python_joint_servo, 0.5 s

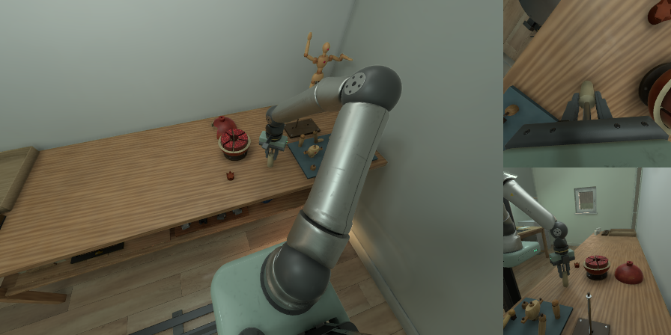R joints 49 46 43 107 -43 45 -123, 518 -150 70, -1 0 -100, 64 77 0, 28. Torso joints 483. Camera 3 126 737, 57 -20 -79, -33 -94 0
arm.servo_j([0.863, 0.801, 0.746, 1.863, -0.756, 0.793, -2.147])
arm.gripper.move(0.028)
torso.move(0.483)

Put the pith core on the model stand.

arm.servo_j([0.878, 0.782, 0.768, 1.862, -0.741, 0.814, -2.178])
arm.gripper.move(0.000)
